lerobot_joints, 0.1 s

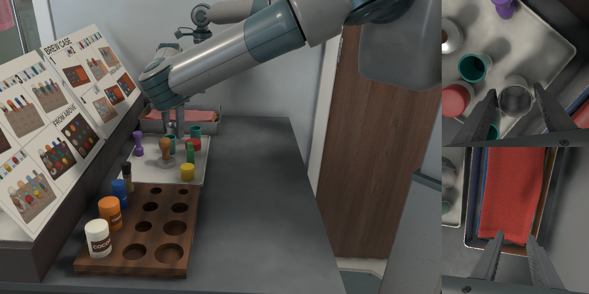R joints 78 -12 -87 35 79 -83 -2, 733 103 143, 0 0 -100, 75 -66 0, 39. L joints 52 37 -60 84 60 -91 -48, 650 292 48, 0 0 -100, 100 7 0, 63. Torso joints 794. Base. Camera -319 894 571, 68 -57 -46, -64 -77 1
{"right_j1.pos": 78.4, "right_j2.pos": -11.7, "right_j3.pos": -86.9, "right_j4.pos": 34.7, "right_j5.pos": 79.1, "right_j6.pos": -83.4, "right_j7.pos": -2.3, "right_grip.pos": 30, "left_j1.pos": 52.1, "left_j2.pos": 37.3, "left_j3.pos": -60.4, "left_j4.pos": 83.7, "left_j5.pos": 60.1, "left_j6.pos": -90.5, "left_j7.pos": -47.7, "left_grip.pos": 49, "t1.pos": 794.4, "forward.pos": 0.0, "left.pos": 0.0, "turn_left.pos": 0.0}

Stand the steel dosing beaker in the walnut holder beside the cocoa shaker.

{"right_j1.pos": 78.4, "right_j2.pos": -11.7, "right_j3.pos": -86.9, "right_j4.pos": 34.7, "right_j5.pos": 79.1, "right_j6.pos": -83.4, "right_j7.pos": -2.3, "right_grip.pos": 30, "left_j1.pos": 52.1, "left_j2.pos": 37.3, "left_j3.pos": -60.4, "left_j4.pos": 83.5, "left_j5.pos": 60.2, "left_j6.pos": -90.5, "left_j7.pos": -47.9, "left_grip.pos": 45, "t1.pos": 794.4, "forward.pos": 0.2, "left.pos": 0.0, "turn_left.pos": 0.0}
